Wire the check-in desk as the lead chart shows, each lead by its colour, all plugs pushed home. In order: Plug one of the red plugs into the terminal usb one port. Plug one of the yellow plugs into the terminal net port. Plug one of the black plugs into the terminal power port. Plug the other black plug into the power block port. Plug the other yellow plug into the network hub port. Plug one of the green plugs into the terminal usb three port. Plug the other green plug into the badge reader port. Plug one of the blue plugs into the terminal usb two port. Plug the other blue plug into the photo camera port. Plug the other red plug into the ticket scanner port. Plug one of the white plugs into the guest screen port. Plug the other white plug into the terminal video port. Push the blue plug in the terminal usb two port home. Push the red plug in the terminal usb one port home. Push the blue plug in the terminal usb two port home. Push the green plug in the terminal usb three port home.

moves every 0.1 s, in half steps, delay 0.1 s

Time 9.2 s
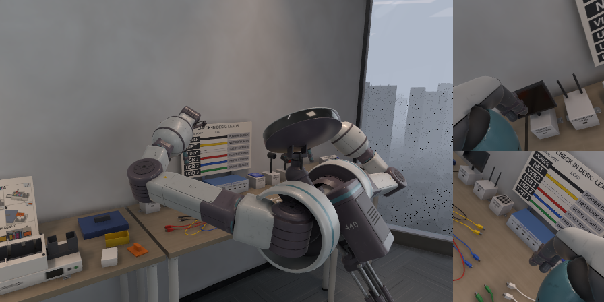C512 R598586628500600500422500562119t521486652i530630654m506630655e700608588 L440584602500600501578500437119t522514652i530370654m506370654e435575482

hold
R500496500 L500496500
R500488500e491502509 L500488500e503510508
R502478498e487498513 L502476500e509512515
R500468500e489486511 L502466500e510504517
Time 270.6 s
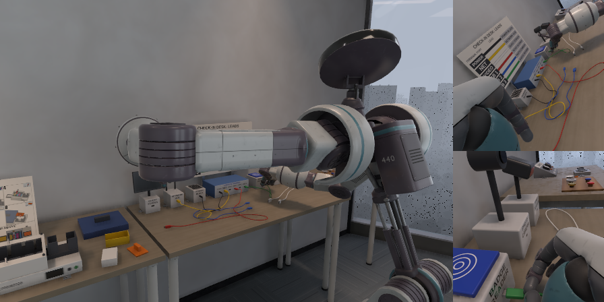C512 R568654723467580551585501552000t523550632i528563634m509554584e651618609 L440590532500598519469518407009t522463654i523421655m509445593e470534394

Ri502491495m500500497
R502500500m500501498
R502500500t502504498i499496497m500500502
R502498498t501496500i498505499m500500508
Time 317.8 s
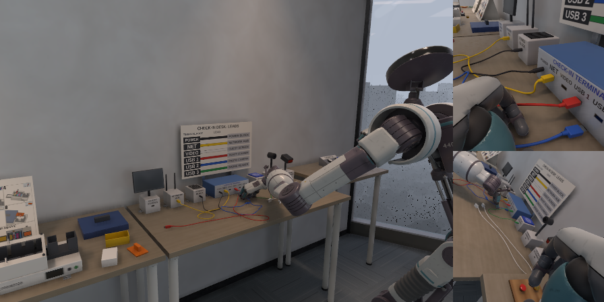C512 R738591733482598507402482506010t524537633i526580635m508554593e851534652 L533662682476584549590501543009t525463633i526420635m508446593e577617552

L500500500
hold
Lt499501501
hold
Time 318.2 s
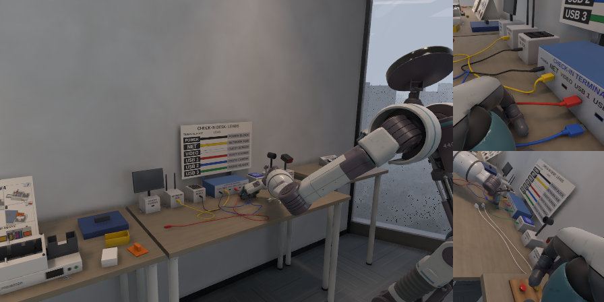C512 R737591733482598507402482506010t524537633i526580635m508554593e851534652 L533662682476584549590501543009t525462633i526420635m508446593e576616552

Lt499501501
hold
Lt499499500i500502500
L500502500t499496500i500505500
Lt500496500
Li501505500
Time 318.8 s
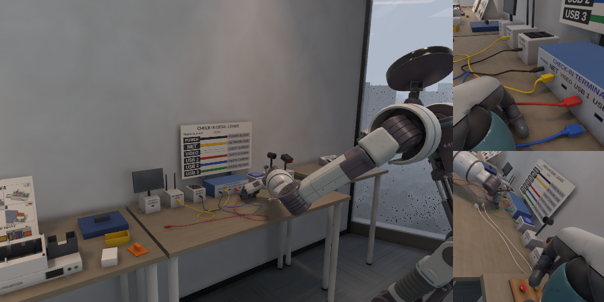C512 R738591733482598507402482506010t524537633i526580635m508554593e851534652 L533662682476584549590501543006t524461633i526423635m508446593e576616552

Lt500497500i501505500
L498502500i501505500
Lt499497500i500505500
Lt499497500i500505500
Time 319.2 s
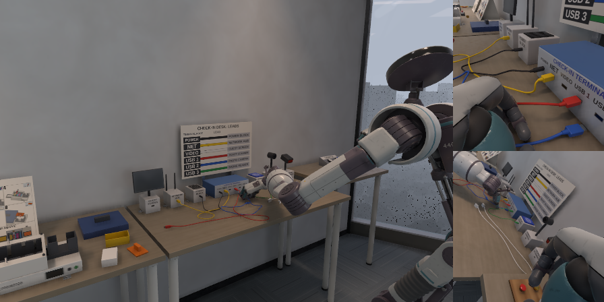C512 R738591733482598507402482506010t524537633i526580635m508554593e851534652 L533662681476584549590501543000t525457633i527430635m508446593e576616552

Lt499496500i500505500
Lt500496500i501505500
Lt500496500i501505499
Lt500496500i501504499
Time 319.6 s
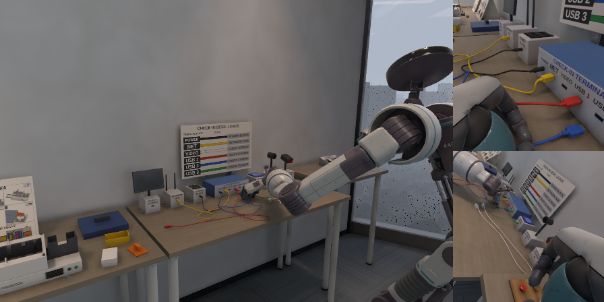C512 R738591733482598507402482506010t524537633i526580635m508554593e851534652 L533662681476584549590501543000t525453633i528435636m508446593e576616552

Lt499496500i500503499
Lt499496500
Lt499495500
Lt499499499i500501499
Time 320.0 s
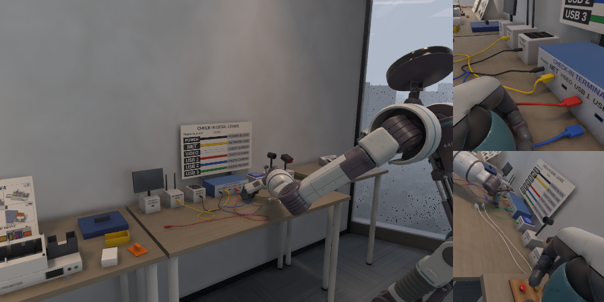C512 R738591733482598507402482506010t524537633i526580635m508554593e851534652 L533662681476584549590501543000t524452634i528436636m508446593e576616552

Lt500497498i501504498m500500498
Lt500495497i501507496m500501496
Lt501493497i502507496
Lm500500496
Lm500500496
Lt500493496m500500496
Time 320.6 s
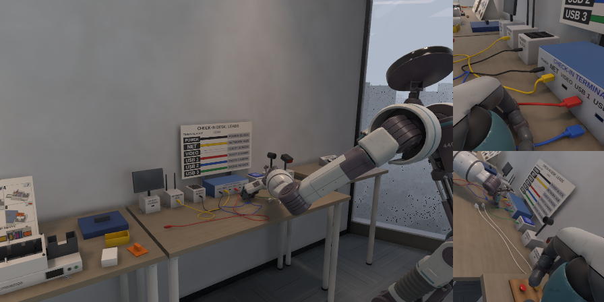C512 R738591733482598507402482506010t524537633i526580635m508554593e851534652 L533662681476584549590501543000t525451634i529436636m508446588e576616552

Lm500500496
L500502500m500500496
L502500498m500500496
L505498492m500500496
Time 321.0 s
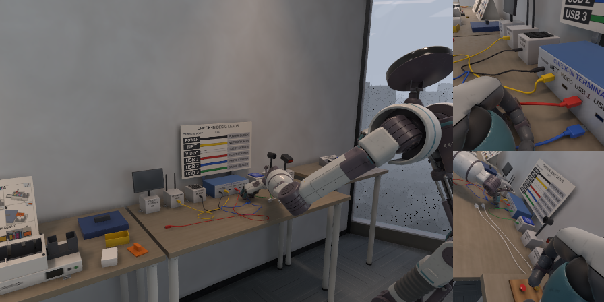C512 R738591733482598507402482506010t524537633i526580635m508554593e851534652 L533662681476584549590501543000t526451634i529436636m508446584e576616552

L512494483
L519494476t499495497i499505497m500499498
L523496472t499497498i499504498m500498499
L523498470m500499501
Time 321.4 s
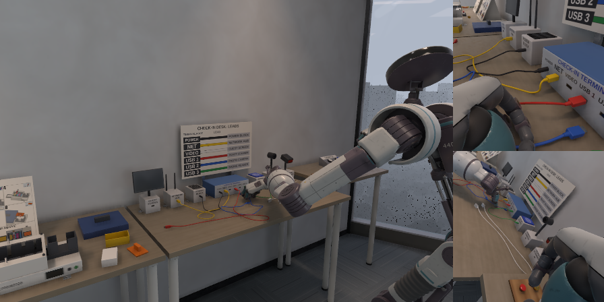C512 R737591733482598507402482506010t524537633i526580635m508554593e851534652 L536661678476584549590501543000t525452634i529436636m508446580e576617549

L525498472t500496498
L525500472m500500502
L521500476
L516500481
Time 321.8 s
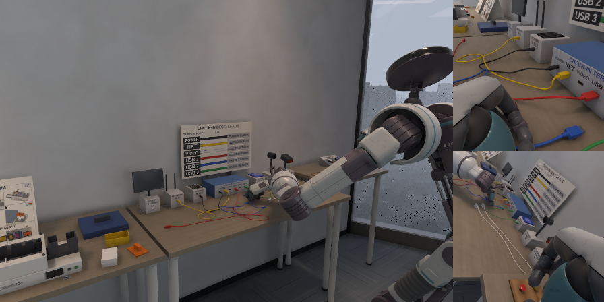C512 R738591733482598507402482506010t524537633i526580635m508554593e851534652 L541661672476584549590501543000t524452634i528436636m508445581e576619543

L509502487m500500501
L505500492
hold
hold
